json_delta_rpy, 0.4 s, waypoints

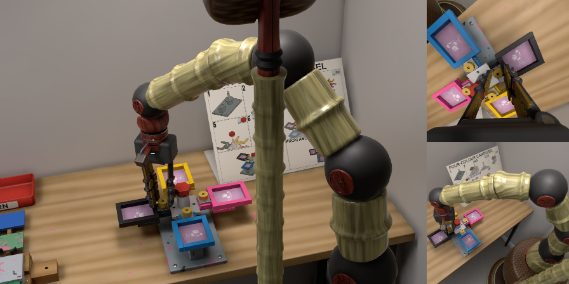R 444 378 107, 0 0 -100, 39 92 0, 30. Camera -799 341 1059, 84 -7 -54, -11 -99 -5

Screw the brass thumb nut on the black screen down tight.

{"arm": {"position": {"x": 0.3, "y": -0.1, "z": -0.3}, "rotation": {"roll": -0.7, "pitch": -0.2, "yaw": -50.0}, "grip": 0.14}}
